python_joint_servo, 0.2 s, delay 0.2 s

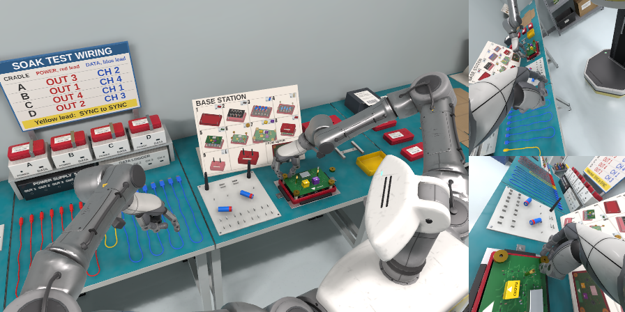R joints 100 69 -119 112 96 -17 3, 641 -235 54, 0 0 -100, 60 80 0, 13, tips 16 35 134, 26 64 135, 6 64 136, -11 47 60. L joints 113 91 -101 118 133 -64 -49, 512 323 230, 0 14 -99, -6 99 14, 0, tips 27 -85 102, 31 -119 131, 6 -44 70, -11 -41 63. Torso joints 624. Base. Camera -113 455 998, 65 -40 -65, -54 -84 -1
right.servo_j([1.748, 1.205, -2.081, 1.962, 1.673, -0.289, 0.052])
right.gripper.move(0.013)
right.move_thumb(0.016, 0.035, 0.134)
right.move_index(0.026, 0.064, 0.135)
right.move_middle(0.006, 0.064, 0.136)
right.move_ring(-0.011, 0.047, 0.060)
left.servo_j([1.968, 1.593, -1.767, 2.052, 2.330, -1.114, -0.850])
left.gripper.move(0.000)
left.move_thumb(0.027, -0.085, 0.102)
left.move_index(0.031, -0.119, 0.131)
left.move_middle(0.006, -0.044, 0.070)
left.move_ring(-0.011, -0.041, 0.063)
torso.move(0.624)
base.move(0.000, 0.000, 0.000)

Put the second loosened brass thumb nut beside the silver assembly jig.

right.servo_j([1.477, 1.170, -1.593, 1.703, 2.225, -0.793, -0.912])
right.gripper.move(0.000)
right.move_thumb(0.015, 0.047, 0.130)
right.move_index(0.024, 0.058, 0.133)
right.move_middle(0.006, 0.057, 0.132)
left.servo_j([1.967, 1.592, -1.767, 2.050, 2.330, -1.114, -0.851])
left.move_thumb(0.027, -0.085, 0.103)
left.move_middle(0.006, -0.043, 0.070)
left.move_ring(-0.010, -0.040, 0.064)
base.move(0.000, 0.000, 0.001)
